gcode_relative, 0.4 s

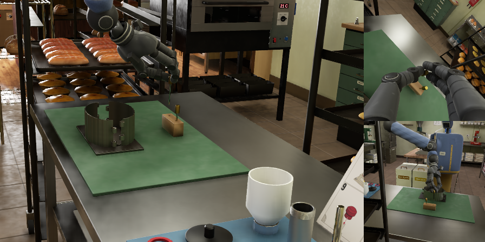R 896 -173 167, 77 5 -64, 42 -80 43, 0, tips 0 -11 176, 15 5 175, -15 15 179. Camera 149 -1361 495, 53 79 -31, 84 -55 4

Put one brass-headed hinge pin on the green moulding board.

G91 G1 X1.3 Y0.1 Z-16.6
